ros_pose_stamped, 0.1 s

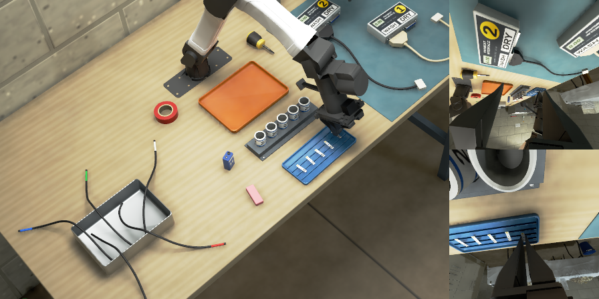R 481 -200 30, 40 3 -91, -8 100 -1, 6. L 220 73 129, 32 -51 -80, 93 31 17, 75. Camera 1232 -1024 1538, -49 32 -81, 66 75 -10
right_pose: {position: {x: 0.4807, y: -0.2003, z: 0.0299}, orientation: {x: -0.041, y: 0.978, z: 0.005, w: 0.206}}
right_gripper: {position: 0.0059}
left_pose: {position: {x: 0.2199, y: 0.0728, z: 0.1285}, orientation: {x: 0.576, y: 0.754, z: -0.111, w: 0.295}}
left_gripper: {position: 0.0750}

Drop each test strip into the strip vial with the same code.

right_pose: {position: {x: 0.4707, y: -0.2126, z: 0.0545}, orientation: {x: -0.029, y: 0.968, z: 0.002, w: 0.248}}
right_gripper: {position: 0.0041}
